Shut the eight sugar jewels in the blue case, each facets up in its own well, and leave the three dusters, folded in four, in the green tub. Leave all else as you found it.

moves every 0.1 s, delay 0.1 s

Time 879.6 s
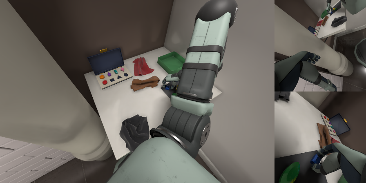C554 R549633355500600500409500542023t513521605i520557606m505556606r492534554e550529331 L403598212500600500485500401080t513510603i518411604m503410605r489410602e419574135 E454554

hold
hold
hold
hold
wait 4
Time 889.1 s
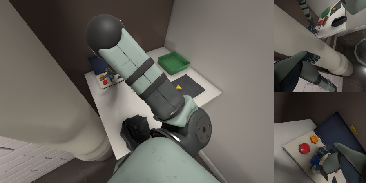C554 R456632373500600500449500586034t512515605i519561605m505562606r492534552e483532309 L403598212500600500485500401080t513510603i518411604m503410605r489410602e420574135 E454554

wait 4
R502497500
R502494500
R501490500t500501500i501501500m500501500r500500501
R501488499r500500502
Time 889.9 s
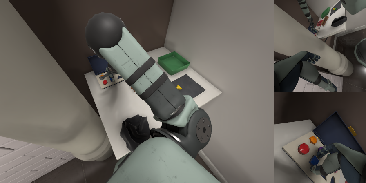C554 R456630373500600500449500586034t512515605i519561605m505562606r492534552e484531308 L403598212500600500485500401080t513510603i518411604m503410605r489410602e420574135 E454554

R501487499r500500503
R501487500
R502489501m500499499
R502491501
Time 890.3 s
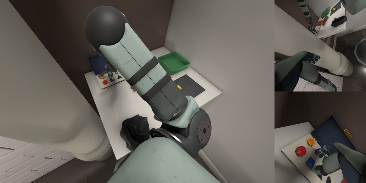C554 R456625373500600500449500586034t512516605i520562605m505563606r492534555e485528306 L403598212500600500485500401080t513510603i518411604m503410605r489410602e420574135 E454554

hold
R501498500
hold
hold
R506497499500501501500i500501500m500501500
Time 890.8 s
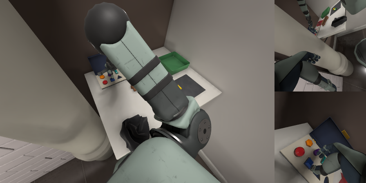C554 R456623373500600500449500586033t512516605i520562605m505562605r492534555e486526305 L403598212500600500485500401080t513510603i518411604m503410605r489410602e420574135 E454554

R512493498500502501500t500496499i500504500m500505500
R518488497500502500500i500504500
R523486496499503500500t500497500i500503500
R530484495499504500500
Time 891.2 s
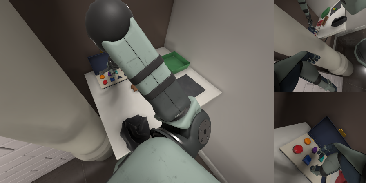C554 R461620373500600500451500587039t512513604i520565605m505566605r492534555e488523304 L403598212500600500485500401080t513510603i518411604m503410605r489410602e420574135 E454554

R536484494500505500500
R538487494500505500500
R540490494500505500500
R541495493500505500500
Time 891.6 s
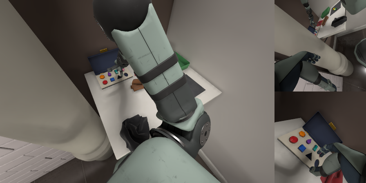C554 R475614370500600500457500590042t512512605i520566605m505567605r492534555e495516301 L403598212500600500485500401080t513510603i518411604m503410605r489410602e420574135 E454554

R541498493500505500500
R542500493500506500500
R542500493500506500500
R542500493500505500500
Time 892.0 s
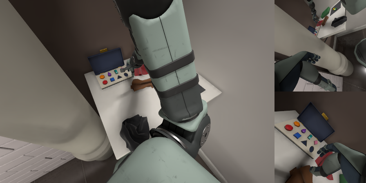C554 R493613367499600500465500594042t512512605i520566605m505567605r492534555e503511300 L403598212500600500485500401080t513510603i518411604m503410605r489410602e420574135 E454554

R542501493499505500500e519495505
R543501494499506500500e520495505
R542501494500506499500e517497505
R542501493500506500500e509500505
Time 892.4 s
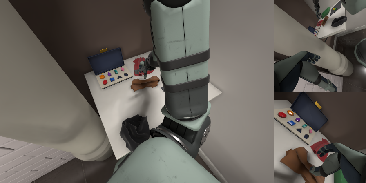C554 R511613364499600499473500596042t512512605i520566605m505567605r492534555e513509303 L403598212500600500485500401080t513510603i518411604m503410605r489410602e420574135 E454554

R542500493500506500500e505502508
R542500493500505500500e505503511
R542501493500506500500e507505514
R542503493500506500500e512505514
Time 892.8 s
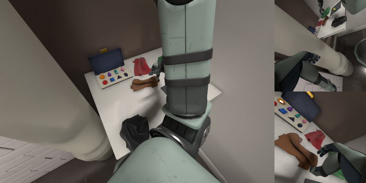C554 R529614361499600500481500598042t512512605i520566605m505567605r492534555e517509306 L403599212500600500485500401080t513510603i518411604m503410605r489410602e420574135 E454554

R541504493500505500500e517505516
R540507493500505500500e520507519
R538511494500505500500e525508519
R537516494500505500500e526513523
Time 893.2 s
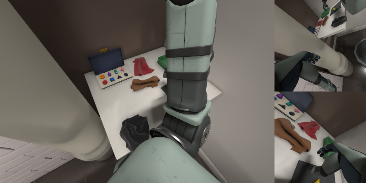C554 R547615358499600500489500599042t512512605i520566605m505567605r492534555e524511313 L403598212500600500485500401080t513510603i518411604m503410605r489410602e420574135 E454554

R535518494500505500500e527516524
R530518495500504500500
R523517496500503500500
R518514496500503500500
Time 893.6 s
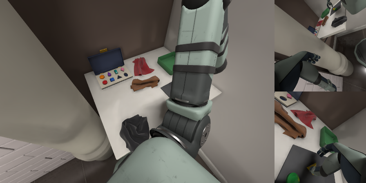C554 R561623355499600499496500600042t512512605i520566605m505567605r492534555e536518322 L403598212500600500485500401080t513510603i518411604m503410605r489410602e419574135 E454554

R512509497
R506504498
R502501499
hold
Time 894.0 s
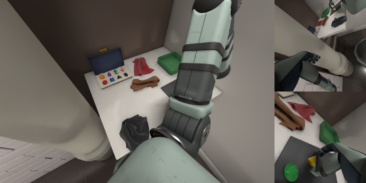C554 R566628354499600499499501600042t512512605i520566605m505567605r492534555e543521325 L403598212500600500485500401080t513510603i518411604m503410605r489410602e419574135 E454554

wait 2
R501500500
R501502501
R500503502
R499504502
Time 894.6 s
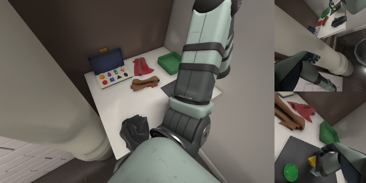C554 R567628355499600499499501600042t512512605i520566605m505567605r492534555e543521325 L403598212500600500485500401080t513510603i518411604m503410605r489410602e419574135 E454554

R499504502
R500504501500499500500
R501504500
R501504500
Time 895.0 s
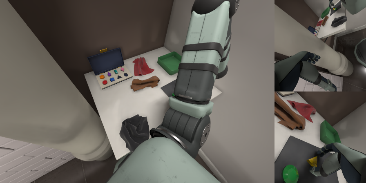C554 R566630356499600499498501600042t512512605i520566605m505567605r492534555e544522326 L403598212500600500485500401080t513510603i518411604m503410605r489410602e419574135 E454554

R501504499
R500504499
R500504500
R501504500
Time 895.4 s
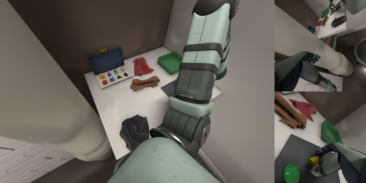C554 R566632356499600499498501600042t512512605i520566605m505567605r492534555e545524327 L403598212500600500485500401080t513510603i518411604m503410605r489410602e419574135 E454554

R501503499
hold
hold
hold
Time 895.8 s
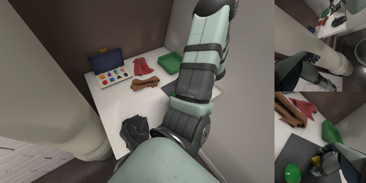C554 R566633356499600499498501600042t512512605i520566605m505567605r492534555e546525328 L403598212500600500485500401080t513510603i518411604m503410605r489410602e419574135 E454554

hold
hold
R500500499
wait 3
Rt501505500i500496500m500497500
Rt501506500i500495500m500495500
Rt500506500i500495500
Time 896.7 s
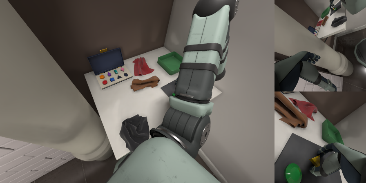C554 R566633356499600499498501600040t512513605i520565605m505566605r492534555e546525328 L403598212500600500485500401080t513510603i518411604m503410605r489410602e419574135 E454554

Rt500505500i500495500m500495500
Rt500504500i500495500m500495500
Rt500505500i500495500m500495500
Rt500505500i500495500m500495500
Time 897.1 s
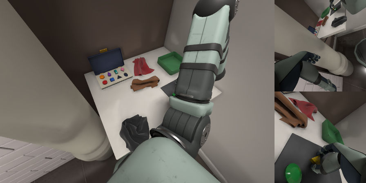C554 R566633356499600499498501600026t513520605i520559605m505559605r492534555e546525328 L403598212500600500485500401080t513510603i518411604m503410605r489410602e419574135 E454554

Rt500503500i500495500m500495500
Rt500500499i500499500m500495500
Rm500494500
Rt500504499i499498499m500499499
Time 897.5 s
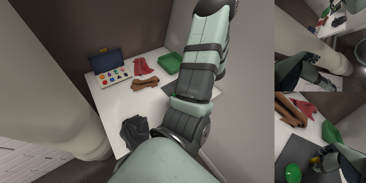C554 R566633356499600499498501600021t513521605i520555606m505555606r492534555e546525328 L403598212500600500485500401080t513510603i518411604m503410605r489410602e419574135 E454554

Rt500508499i499496499m500499499r500500499
Rr500500498
Rr500500497
hold
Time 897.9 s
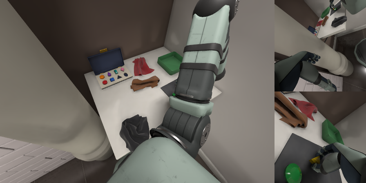C554 R566633356499600499498501600020t512522605i520555605m505555606r492534554e546525328 L403598212500600500485500401080t513510603i518411604m503410605r489410602e419574135 E454554

hold
Rt501506499m500497499r500501499
hold
hold
hold
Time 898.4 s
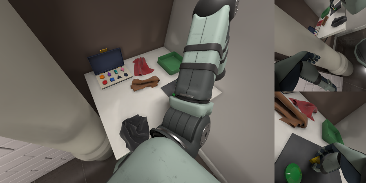C554 R566633356499600499498501600020t513522605i520555605m505555606r492534552e546525328 L403598212500600500485500401080t513510603i518411604m503410605r489410602e419574135 E454554

hold
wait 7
R501496499
R500493500
R499489500
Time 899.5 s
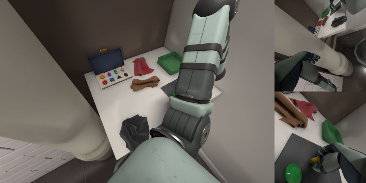C554 R566633356499600499498501600020t513522605i520555605m505555606r492535551e546524328 L403598212500600500485500401080t513510603i518411604m503410605r489410602e419574135 E454554

R497485500
R493480501500499500500
R488477502500498500500
R482476504500497500500
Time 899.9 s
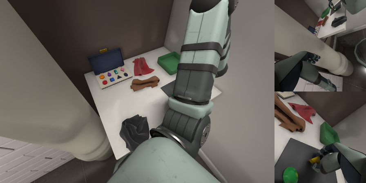C554 R564626356499600499497501600020t513522605i520555605m505555606r492535551e540520324 L403598212500600500485500401080t513510603i518411604m503410605r489410602e419574135 E454554

R477477505500497500500
R472480506500496500500
R467484507500495500500
R464489508500494501500
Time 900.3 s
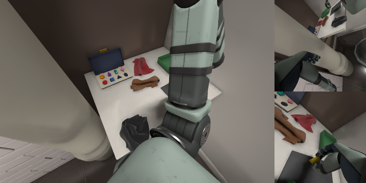C554 R554617359500600500492500600020t513522605i520555605m505555606r492535551e527514318 L403598212500600500485500401080t513510603i518411604m503410605r489410602e419574135 E454554

R462492509500494501500
R460495510500494500500e463505491
R459498510500494500500e463508492
R458500510500494501500
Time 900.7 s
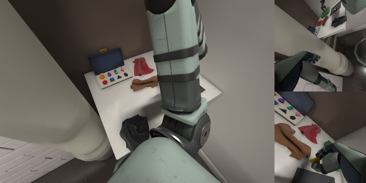C554 R537613363500600499483501599020t513522605i520555605m505555606r492535551e511514312 L403599212500600500485500401080t513510603i518411604m503410605r489410602e419574135 E454554

R459500510501494501500
R459500510501494500500
R458500510500494500500
R458499510500494501500
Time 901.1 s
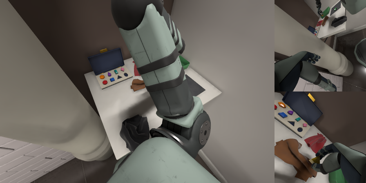C554 R518613367500600500474500597020t513522605i520555605m505555606r492535551e498518308 L403599212500600500485500401080t513510603i518411604m503410605r489410602e420574135 E454554

R458499510500494501500
R458500510500493500500
R459501510500493500500e490505493
R460502509500494501500e500499497
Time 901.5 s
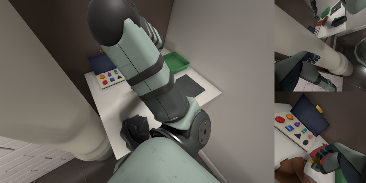C554 R499613372500600499465500594020t513522605i520555605m505555606r492535551e489522303 L403599212500600500485500401080t513510603i518411604m503410605r489410602e420574135 E454554

R462503509501495501500e505497502
R464507509500495500500e502501506
R466510509500495500500
R471514508500495500500
